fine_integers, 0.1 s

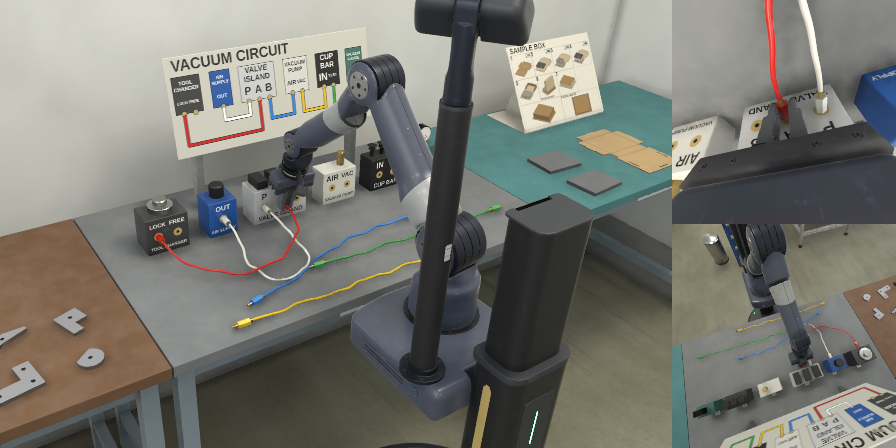R 627 56 918, 34 0 -94, 0 100 0, 15. Base. Camera -819 902 1867, 70 -49 -52, -56 -83 4
62664,5626,91783,26,27977,9,1468,0,0,0

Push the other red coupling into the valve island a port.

63745,5631,91851,16,27874,21,0,8,1,0
